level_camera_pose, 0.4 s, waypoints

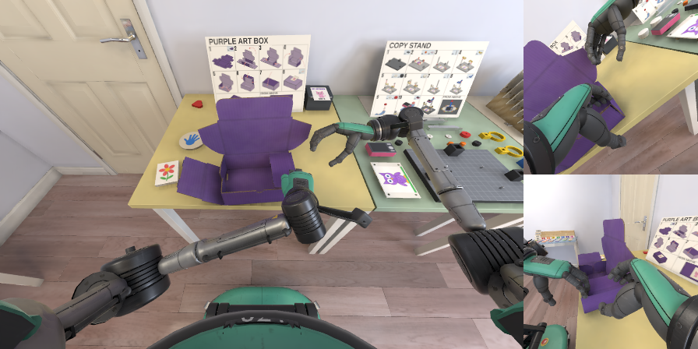R 180 376 358, -61 67 -42, -76 -35 54, 53, tips 15 15 125, 21 81 126, 4 84 125, -13 84 122, -27 91 109. L 106 438 256, 4 98 19, -15 20 -97, 80, tips 15 1 124, 21 -94 125, 4 -95 125, -12 -95 122, -27 -94 107. Base. Head 0 45. Camera 1279, 0 79 61, 100 0 0
R545594339439567458424465554053t500500500i500500500m500500500r500500500l500500500 L526610314504598519485520403080t500500500i500500500m500500500r500500500l500500500 B500500500 E500500

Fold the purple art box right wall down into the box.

R540594338450581470415459533044t499500500i500498500m500496500r500501500l500496501 L526611314504599517485517403079m500502501l500498500
